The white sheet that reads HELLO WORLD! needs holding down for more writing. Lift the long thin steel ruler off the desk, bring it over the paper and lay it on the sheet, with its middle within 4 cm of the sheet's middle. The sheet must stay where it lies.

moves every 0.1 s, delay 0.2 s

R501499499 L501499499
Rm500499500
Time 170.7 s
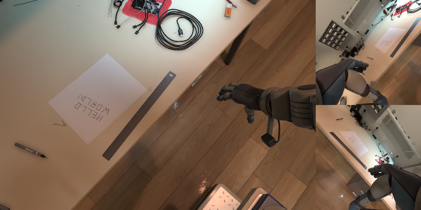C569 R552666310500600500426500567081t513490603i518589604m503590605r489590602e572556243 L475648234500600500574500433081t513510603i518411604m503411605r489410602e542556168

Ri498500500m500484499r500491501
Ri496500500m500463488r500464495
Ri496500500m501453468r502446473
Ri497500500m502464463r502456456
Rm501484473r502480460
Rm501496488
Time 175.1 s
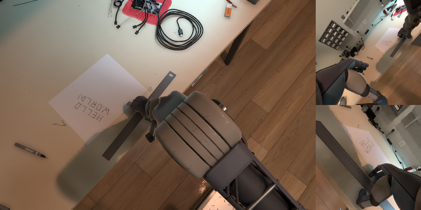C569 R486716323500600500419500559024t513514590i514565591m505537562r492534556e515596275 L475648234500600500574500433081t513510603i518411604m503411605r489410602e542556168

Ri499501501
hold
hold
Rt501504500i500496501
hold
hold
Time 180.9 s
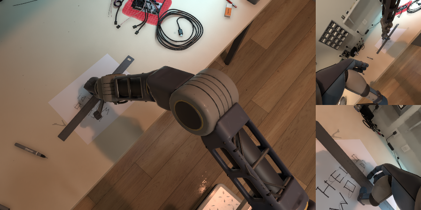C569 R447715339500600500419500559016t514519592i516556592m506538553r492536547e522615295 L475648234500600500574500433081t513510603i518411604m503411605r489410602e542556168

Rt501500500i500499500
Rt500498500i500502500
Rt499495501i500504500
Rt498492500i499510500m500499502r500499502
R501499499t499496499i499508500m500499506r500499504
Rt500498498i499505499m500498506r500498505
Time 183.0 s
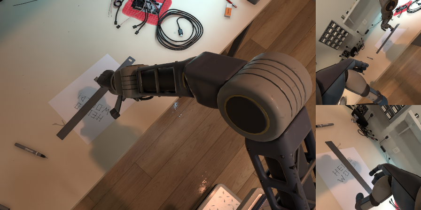C569 R465688331499600500419499559037t513505594i513573595m506537562r492534555e538586286 L475648234500600500574500433081t513510603i518411604m503411605r489410602e542556168

hold
hold
hold
hold
hold
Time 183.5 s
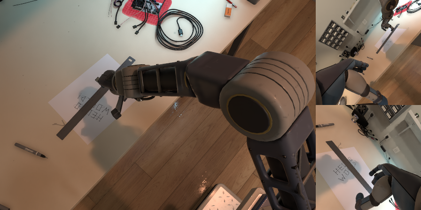C569 R465688331500600500419500559037t513505594i513573595m506537562r492534555e538586286 L475648234500600500574500433081t513510603i518411604m503411605r489410602e542556168

hold
hold
hold
hold
hold
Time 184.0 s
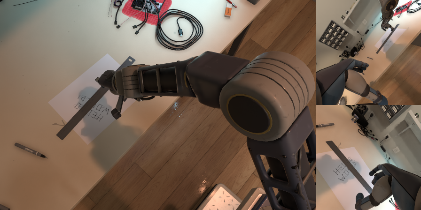C569 R465688331500600500419500559037t513505594i513573595m506537562r492534555e538586286 L475648234500600500574500433081t513510603i518411604m503411605r489410602e542556168

done
